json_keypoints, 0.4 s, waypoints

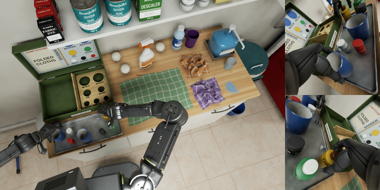R 459 -69 972, 0 0 -100, 62 79 0, 62, tips 13 2 105, 20 77 105, 5 76 105, -8 34 56, -18 33 50. L 397 220 977, 0 0 -100, -79 62 0, 81, tips 13 11 103, 20 -86 105, 5 -90 105, -8 -33 56, -18 -33 50. Base. Camera 117 -214 2077, 36 -7 -93, -17 -98 1
{"right": {"points": [459.0, -69.1, 1092.0, 433.8, -101.1, 972.0, 484.0, -36.8, 972.0], "thumb": [12.8, 2.2, 104.7], "index": [19.6, 76.6, 105.4], "middle": [5.2, 76.2, 105.3], "ring": [-8.2, 33.6, 55.7], "little": [-18.0, 32.6, 50.3]}, "left": {"points": [397.0, 219.6, 1097.4, 357.8, 250.7, 977.3, 437.0, 188.7, 977.5], "thumb": [12.6, 10.6, 103.2], "index": [19.8, -85.6, 105.4], "middle": [5.2, -89.6, 105.2], "ring": [-8.3, -33.3, 56.0], "little": [-17.6, -32.7, 50.4]}, "base": [0.0, 0.0, 0.000]}

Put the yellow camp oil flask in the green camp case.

{"right": {"points": [459.1, -69.1, 1091.9, 437.2, -96.7, 971.8, 480.6, -41.1, 971.9], "thumb": [12.8, 7.3, 104.7], "index": [19.5, 69.5, 105.4], "middle": [5.2, 69.2, 105.3], "ring": [-8.3, 34.4, 55.7], "little": [-17.5, 32.6, 50.8]}, "left": {"points": [397.1, 219.7, 1097.2, 362.5, 247.2, 977.2, 432.3, 192.5, 977.3], "thumb": [12.8, -1.1, 104.2], "index": [19.5, -84.0, 105.5], "middle": [5.2, -82.5, 105.2], "ring": [-8.5, -33.5, 56.0], "little": [-17.3, -32.7, 50.4]}, "base": [0.0, -0.2, 0.000]}
